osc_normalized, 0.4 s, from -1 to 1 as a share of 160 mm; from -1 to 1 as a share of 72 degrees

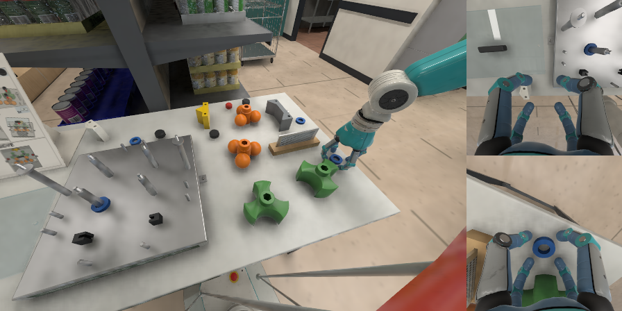R 287 -458 834, -1 1 -100, -86 51 1, 54, tips 0 -34 123, 34 0 123, 0 34 123, -34 0 123. L 382 340 1016, 1 0 -100, 58 -82 1, 54, tips 0 34 123, 34 0 123, 0 -34 123, -34 0 123. Base. Head -25 50. Camera 146 -33 1211, 58 -27 -77, -42 -91 0

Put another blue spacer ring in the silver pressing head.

[0.005, 0.000, -0.023, 0.000, 0.000, 0.000, 0.14, 0.000, 0.000, 0.000, 0.000, 0.000, 0.000, 0.000, 0.000, 0.000, 0.000, 0.000, 0.000, 0.000, 0.000, 0.000, 0.000, 0.000, 0.000, 0.14, 0.000, 0.000, 0.000, 0.000, 0.000, 0.000, 0.000, 0.000, 0.000, 0.000, 0.000, 0.000, 0.000, 0.000, 0.000, 0.000, 0.000]
